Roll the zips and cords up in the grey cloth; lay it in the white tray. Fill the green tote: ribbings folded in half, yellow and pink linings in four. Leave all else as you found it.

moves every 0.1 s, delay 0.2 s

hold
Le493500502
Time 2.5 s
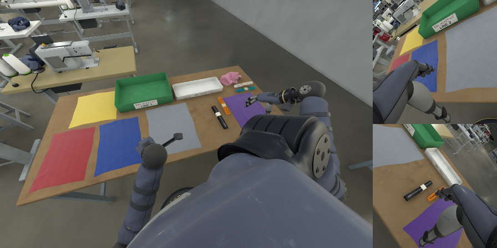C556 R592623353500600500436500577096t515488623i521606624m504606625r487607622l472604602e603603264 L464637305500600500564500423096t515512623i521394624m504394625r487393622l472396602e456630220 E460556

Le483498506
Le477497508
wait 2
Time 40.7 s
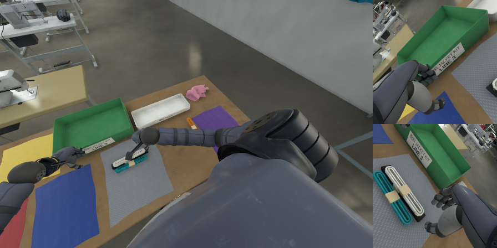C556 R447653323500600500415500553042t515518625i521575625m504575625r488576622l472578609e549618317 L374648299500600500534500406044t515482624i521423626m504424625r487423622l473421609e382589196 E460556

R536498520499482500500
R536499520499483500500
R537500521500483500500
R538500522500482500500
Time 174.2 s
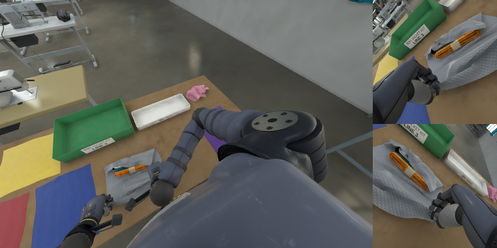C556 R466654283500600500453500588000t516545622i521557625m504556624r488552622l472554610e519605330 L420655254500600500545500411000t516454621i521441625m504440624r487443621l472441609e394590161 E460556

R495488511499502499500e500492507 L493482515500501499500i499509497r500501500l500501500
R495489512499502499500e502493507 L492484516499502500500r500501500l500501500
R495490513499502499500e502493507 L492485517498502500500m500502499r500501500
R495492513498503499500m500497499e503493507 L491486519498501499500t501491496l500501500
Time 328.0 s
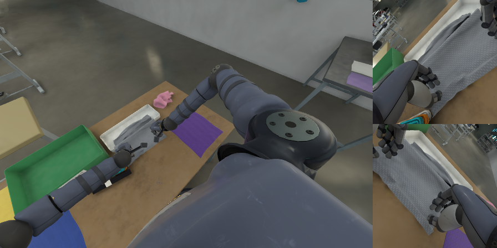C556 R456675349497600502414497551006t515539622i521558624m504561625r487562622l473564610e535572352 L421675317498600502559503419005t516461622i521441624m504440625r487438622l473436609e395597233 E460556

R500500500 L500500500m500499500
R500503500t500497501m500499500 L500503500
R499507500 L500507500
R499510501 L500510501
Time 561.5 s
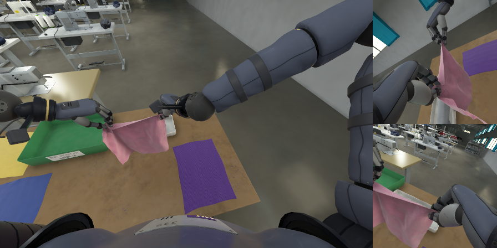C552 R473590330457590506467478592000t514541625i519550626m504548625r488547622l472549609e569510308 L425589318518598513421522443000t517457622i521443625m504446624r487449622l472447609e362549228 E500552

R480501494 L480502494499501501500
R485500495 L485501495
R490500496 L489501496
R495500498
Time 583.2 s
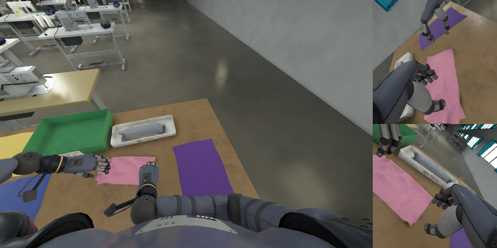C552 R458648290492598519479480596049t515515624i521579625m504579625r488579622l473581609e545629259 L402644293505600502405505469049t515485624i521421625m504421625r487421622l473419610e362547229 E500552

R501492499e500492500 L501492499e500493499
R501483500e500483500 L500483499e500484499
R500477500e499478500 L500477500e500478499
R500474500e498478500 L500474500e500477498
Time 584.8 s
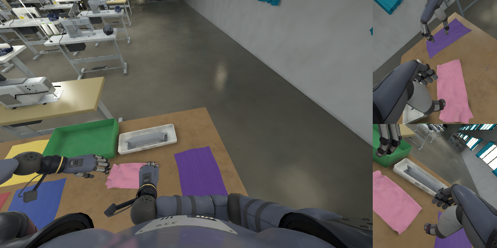C552 R458648290492598519479480596049t515515624i521579625m504579625r488579622l473581609e545629259 L403644293505600502405505469049t515485624i521421625m504421625r487421622l473419610e362547229 E500552

Rt500498500i500502500m500502500r500502500l500502500 L501499500500499500500t500501500i500499500r500499500l500499500
R503500503499500500500 L504501503500498500500
R507502508498500499500r500502500l500502500 L508504506500496500500m500499500
R512504513498499498500e512497513 L513506510500493500500r500499500
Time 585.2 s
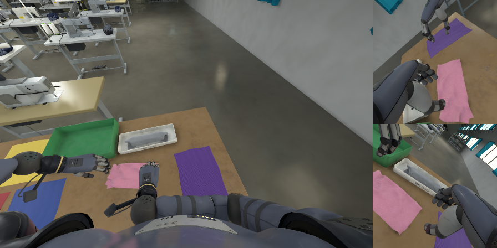C552 R458648290492598519479480596051t515514624i521580625m504580625r488580622l473582609e546629259 L403644293505600502406505468050t515486624i521421625m504421625r487420621l473418610e362547229 E500552

R516505517497499498500t500499500i500501500m500501500r500501500l500501500e516496517 L518507512500490500500t500502500i500499500m500498500r500499500l500499500
R521506520496499498500 L523509515500488500500
R523506521496499498500t500499500i500501500m500501500r500501500l500501500 L526510516500486500500i500498500r500498500l500498500
R524506520496499498500t500499500 L526509515500486500500
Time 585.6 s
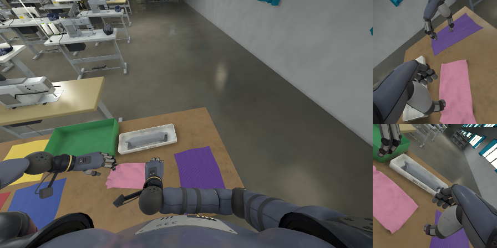C552 R465650297494599514478485596053t515513624i521581625m504581625r488581622l473583609e552628264 L410648298504600502411505455052t515487624i521420625m504419625r487419621l473417610e362550234 E500552

R524506518496499497500t500499500i500501500m500501500r500501500l500501500 L525508513500487500500t500501500m500499500
R521505514 L523507510501488500500
R518504511499499499500 L520505508501490500500
R516504509499499499500 L517505506500491500500
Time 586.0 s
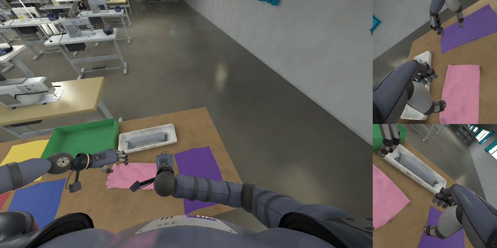C552 R475653304497600509476491597055t515512624i521582625m504582625r488582622l473585609e561627267 L421651304504600503421505439055t514488624i521419625m504418625r487418621l473415610e362554241 E500552

R516504507498500499500t500499500i500501500r500501500e516496505 L516505505500491500500t501501500i500499500m500499500r500499500
R517504506 L518505505500491500500
R518504506499500500500 L518505505500491500500
R520505505t500499500m500501500l500501500 L519505505500490500500t500501500i500499500l500499500
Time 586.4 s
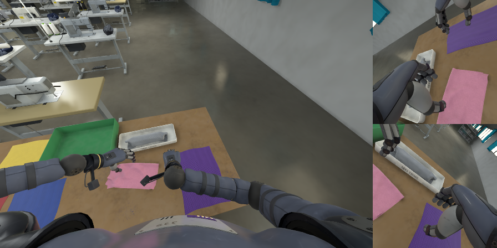C552 R483655308498600507476493597056t515511624i521582625m504582625r487583622l473585609e568626268 L429654307503600503430505428056t515489624i521418625m504417625r487417621l473415610e363558246 E500552

R524505506499500500500 L523506505500488500500
R529506507i500501500r500501500 L527506506500486500500m500499500r500499500
R531507508499500500500m500501500 L530506505500485500500
R533507508t500499500e531491499 L531506505500485500500t500501500i500499500l500499500
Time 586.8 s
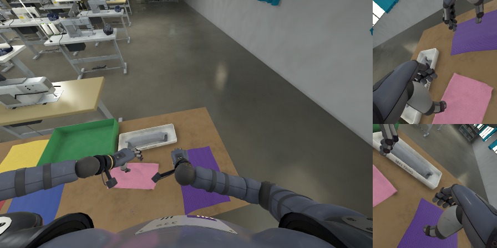C552 R492657310498600506475494597057t515511624i521583625m504583625r487583622l473586609e578625267 L438656308503600503442505419057t515489624i521417625m504417625r487417621l473414610e365567251 E500552

R533506508499500499500e531489499 L531506503500485500500
R532507508i500501500m500501500r500501500l500501500e530488496 L531506502500485501500e518540513
R532507507e529487494 L532506501500485501500e522541513
R532508506 L532507500500485501500
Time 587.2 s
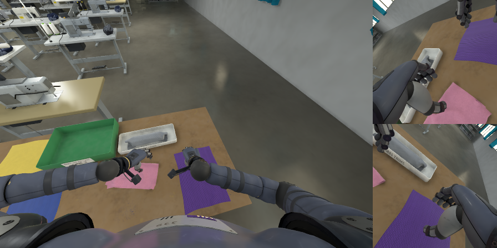C552 R506660313499600504475495597058t515510624i521583625m504584625r487584622l473586609e591620265 L451659310502600504462504408058t515490624i521416625m504417625r487416621l473413610e371582257 E500552

R532508507499500500500 L532508500500486500500
R532509507 L532509499499486500500
R532509506 L532509498499486501500
R532510504 L533510497500485501500
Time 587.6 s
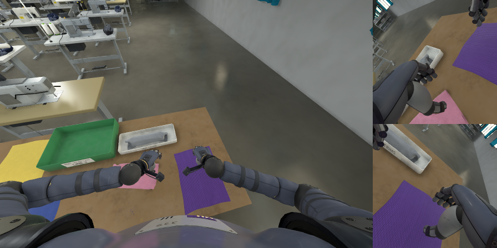C552 R521664317499600503475496597059t515510625i521584625m504584625r487585622l473587609e603614262 L466663310501600503485503401059t515490624i521416625m504417625r487416621l473413610e383599262 E500552

R533510502 L534511493500485500500e542536506
R534510498 L535511490500486500500e543533504
R534511495499500500500 L535513488500486500500e546531500
R533513493 L535515486500486500500e547528495
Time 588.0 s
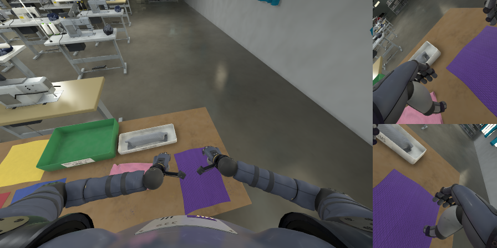C552 R534668317499600503475496597059t515510625i521584625m504584625r487585622l473587609e613608257 L479667307500600503504503400059t515490624i521416625m504417625r487416621l473413610e400614265 E500552

R529517493 L532519485500488500500
R522520492 L526522487500491500500
R513523493 L517525490500494500500
R505523495e498504497 L508524494
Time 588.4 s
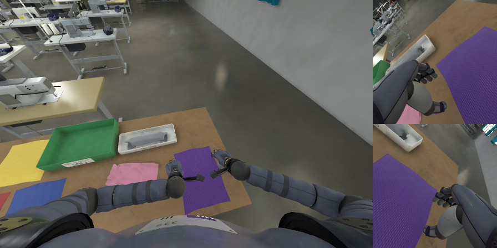C552 R546675314499600503475497597059t515510625i521584625m504584625r487585622l473587609e620602251 L492675302500600503522503403059t515490624i521416625m504417625r487416621l473413610e418625262 E500552

R501520497 L503520497500499500500
R500514499 L501514498
R500508499 L500507499
L500502500
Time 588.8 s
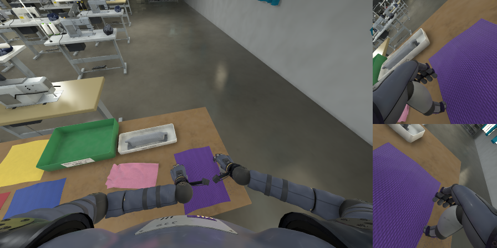C552 R548683312499600503475497597059t515510625i521584625m504584625r487585622l473587609e619603250 L495683299499600503525503403059t515490624i521416625m504417625r487416621l473413610e422627259 E500552

hold
hold
R500501500 L500501500
R500503500 L500503500
R500505500 L500505499
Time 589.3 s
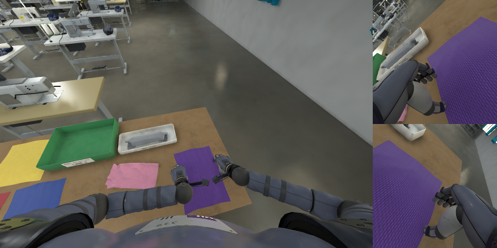C552 R547684312499600503475497597059t515510625i521584625m504584625r487585622l473587609e618604250 L495684299500600503525503403059t515490624i521416625m504417625r487416621l473413610e422627259 E500552

R500506500 L500505499
R500506500 L500506500
R500505500 L500506500e501499503
R500505500 L500506500
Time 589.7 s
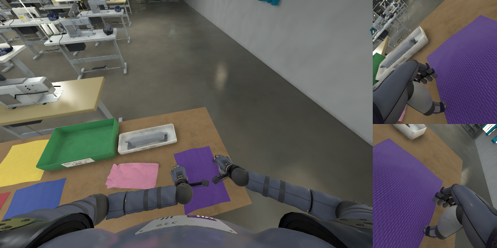C552 R548686312499600503475497597059t515510625i521584625m504584625r487585622l473587609e618605250 L495686299500600503525503403059t515490624i521416625m504417625r487416621l473413610e422627258 E500552

R500506500 L500505500
R500506500 L500506500
R500506500 L500506500499500500500
R500505500 L500505500
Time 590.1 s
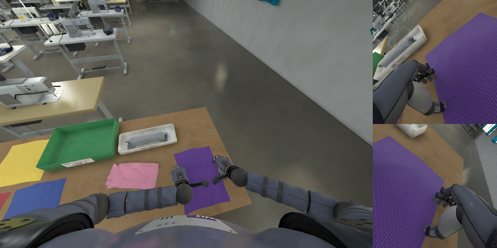C552 R548689312499600503475497597059t515510625i521584625m504584625r487585622l473587609e617606249 L495688299500600503525503403059t515490624i521416625m504417625r487416621l473413610e423627259 E500552

R500505500 L500505500
R500506500 L500506500
R500506499 L500506500
R500504499499500500500 L500504500
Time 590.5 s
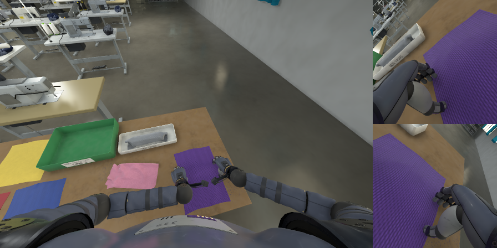C552 R548691313499600503475497597059t515510625i521584625m504584625r487585622l473587609e616607249 L495691299500600502525502403059t515490624i521416625m504417625r487416621l473413610e423627258 E500552

hold
Rt501499500
hold
Lt501501500
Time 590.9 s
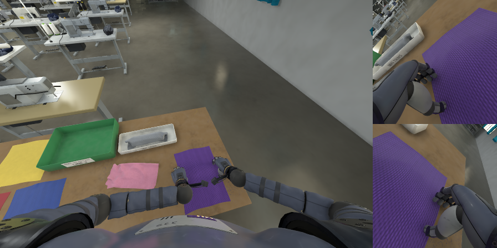C552 R548692313499600502475498597059t514510624i521584625m504584625r487585622l473587609e616607250 L495692300500600502525502403059t515490624i521416625m504416625r487416621l473413610e424627259 E500552

Rt501498500
hold
R500502500
Rt501500500i500499500m500499500r500499500 Lt501499500i500501500m500501500r500501500
Rt501504500i500498500r500494500l500494500 Lt501496500i500502500r500506500l500507500
Rt501509500i500495500m500498500 Lt501492500i500505500m500502500
Rt501511500i500494500m500497500r500495500l500494500 Lr500505500
Rr500497500 Lm500502500r500503500l500502499
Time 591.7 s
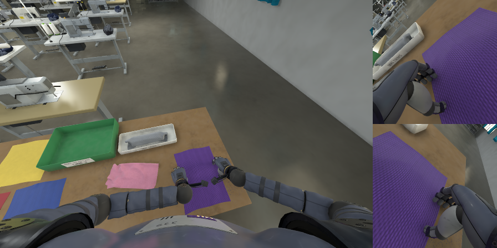C552 R548692313499600501475498597057t514511624i521582625m504583625r487580622l473582609e615607250 L495692300500600502525502403056t515489624i521418625m504417625r487420621l473419610e424627259 E500552

Rt501511499i500495500m500496499r500496500l500497500 Lt500491500i500504500m500504500r500503500l500502500
Rt501507499m500496499r500495500l500496500 Lt500494500r500503500l500503500
R501503500i500497500m500496500l500495500 Lt501490499i500505500m500504500r500503500l500503500
Rt500495501i500500501m500500501r500501500l500501500 Lt501493499m500504500r500504500l500504500
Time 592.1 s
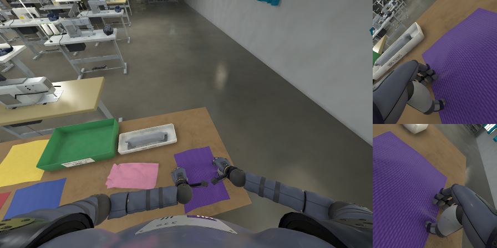C552 R548692313499600501475499597041t515522624i521576625m504579625r487576622l473578609e615607250 L495692300500600502525502403045t515482624i521423625m504421625r487424621l473422609e424628259 E500552

Ri500501500m500499501 Li500504499m500504499r500504500l500504500
Rt500496501i500499500r500501500l500501500 Li500502500m500504500r500504500l500504500
Rt500500501i500498500m500499500r500495500l500495500 L500502500i500502500r500503500
R501502499t500505499i500495499m500499499 Ll500502500
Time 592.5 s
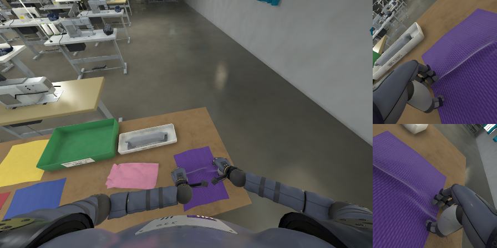C552 R548692313499600502475498597041t515521624i521575625m504577625r487576622l473578609e615607250 L495692300500600502525502403035t516476623i521428625m504425625r487429621l473427609e424627259 E500552

Rt500507499i500495499m500498499l500495500 Lr500502500l500502500
Rt500505499r500497500 Lt500500501m500501500
Rt500508499i500496500m500497500 Lt500497500i500502500m500502500r500502500
R500502501t501508499i500496500m500497500l500498500 Ll500501500
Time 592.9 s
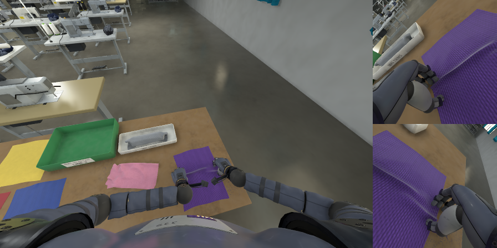C552 R548692313499600501475498597032t515526623i521570624m504576625r487571622l473572609e615607250 L495692300500600502525502403034t515476623i521428625m504426625r487431621l473429609e424628259 E500552

R500503501t500506499r500499500 Li500502500m500502500l500502500
Rt500502500m500498500r500497500l500497500 Lt500499500r500501500
Rt500499501m500498500l500497500 Lr500502500
R501503500t500497501i500501500r500497500 Lt500501500l500501500
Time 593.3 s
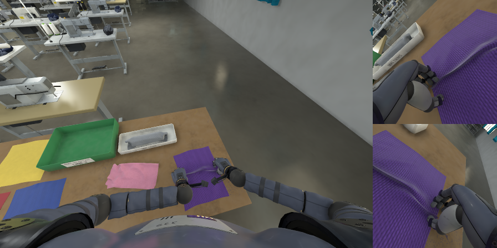C552 R548692313499600502475498597023t516532622i521566624m504573624r487569622l473570609e615608250 L495692300500600502525502403030t515474623i521431625m504429625r487433621l473431609e424628259 E500552

Rt500496501l500498500
Li500499500
Ri500501501m500500501 Lt500498500i500501500m500501500
Rt499494502i500502501m500501501r500503500l500503500 Lt500496500i500502500m500502500
Rt500496502r500501500l499500500 Lt501490498i500505499m500503499
R501504499t500501501i500499500m500499500r500499500 Lt501484496i500508498m500505499l499501500
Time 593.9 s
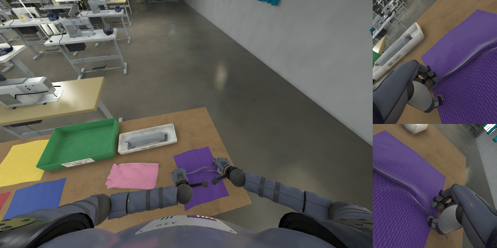C552 R548692313499600502475498597024t516531623i521568625m504571625r487566622l473568609e615608250 L495692300500600502525502403029t515474623i521431625m504429625r487434621l473432609e424628259 E500552

Rt500505499i500496499m500498499l500498500 Lt501487497r500501500l499502500
R501504499t500504499r500498500l500498500 L500502500t500494499i500504500r500502500l500503500
R501503499t500501500i500498500m500498500r500498500 Lt499513504i500494502m500498501r500497500l500497500
R500500501t500498501i500501501m500500501r500499500 L500500501m500497502
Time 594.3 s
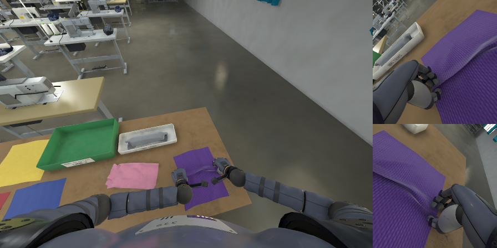C552 R548692313499600502475498597019t515533623i521565625m504570624r488565622l473567609e615608250 L495692300500600502525502403008t516460620i521439623m504434624r487435621l472433609e424628259 E500552

Ri500501500 Li500492502m500496502
Rt500499501m500499500r500499500l500499500 Lt500509501i500494501
Ri500499500l500498500 Lt500507501i500496501
Lt500507501m501498501
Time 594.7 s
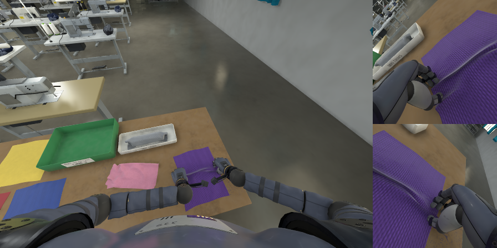C552 R547692313499600502475498597020t515533623i521566625m504569625r488564622l472566610e615608250 L495692300500600502525502403025t515471624i521432625m504431625r487432621l472430609e424628259 E500552

Rr500499500
Rm500499500r500499500l500499500 Lt500505501
Rt500499500r500499500 Lm500500501
R500502500t500498500 Li500500499m499500500
R500503500t500496500i500501500r500502500l500503500 Lt500503501i500501500
Rt500494501i500502500m500499500r500505500l500505500
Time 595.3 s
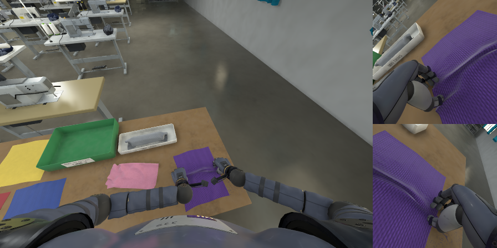C552 R547692313499600502475498597018t515533623i521565625m504568625r488562622l472564609e615608250 L495692300500600502525502403031t515476625i521430625m504431626r487432621l472430609e424628259 E500552

R501504500t500496501i500501500r500503500l500504500 Lt500500501i500502500m500502500r500501500l500501500
Rt500496501 Lt500496499i500503499m500503499r500506500l500506500
R501504499t500500501i500498500r500496500l500496500 Lt501490498i500506499m500505499
Rt501504499i500496499m500499500 Lt501488497i500506499m500504499r500505500l500505500
Rt501505499 Lt501491498i500504499
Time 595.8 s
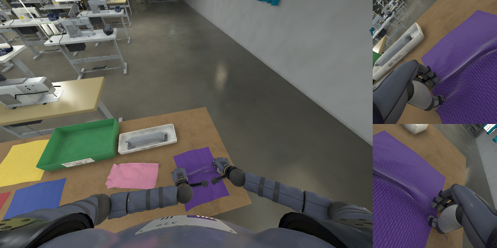C552 R547692313499600502475498597019t515532623i521566625m504567625r488566622l473568610e615608250 L495692300500600502525502403027t515474625i521432625m504433625r487435622l472433609e424628259 E500552

Rt501510497i500494498m500497499r500498500l500498500 Lt501493498i500503499m500503499r500502500l500502500
Rt501509498 Lt500498500m500502500l500502500
L500502500t500501500i500500501m500501500r500502500
Rt500503499l500499500 Lt499509502i500497501m500497501r500495500l500495500
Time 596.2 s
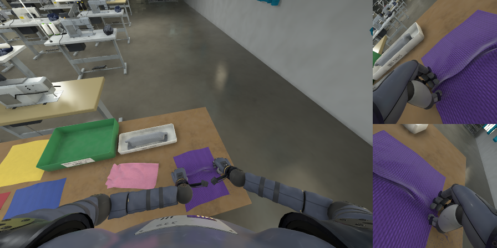C552 R547692313499600502475498597010t516538622i521560624m504565624r488562622l473564609e615608250 L495692300500600502525502403011t516463622i521437624m504437624r487438621l472436609e424628259 E500552

R501503499t500501500r500499500 L500502499t499509502i500496501m500496501
R500500500m500499501l500499500 L500500500i500495502
Ri500498500r500499500 Lm500497502
Rt500501500r500499500l500499500 Lt500504501i500497501m500498501
